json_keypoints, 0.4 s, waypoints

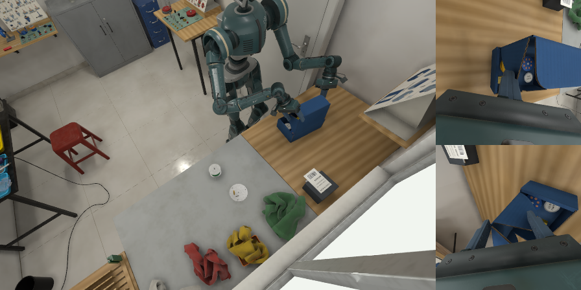R 552 -113 196, 54 24 -81, -81 -13 -57, 75. L 559 107 175, 29 -42 -86, -35 -89 31, 0. Base. Camera 877 -792 1116, -45 25 -86, 63 77 -11
{"right": {"points": [487.4, -140.9, 293.5, 590.1, -106.3, 223.5, 513.5, -118.9, 169.0]}, "left": {"points": [523.1, 156.8, 278.0, 555.1, 98.0, 177.9, 562.0, 115.7, 171.7]}, "base": [0.0, 0.0, 0.000]}

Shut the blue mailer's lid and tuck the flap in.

{"right": {"points": [455.9, -135.6, 257.3, 554.2, -101.3, 184.1, 485.6, -112.4, 135.7]}, "left": {"points": [496.8, 163.1, 246.2, 528.4, 104.0, 146.1, 535.4, 122.0, 139.8]}, "base": [0.0, -0.1, 0.000]}
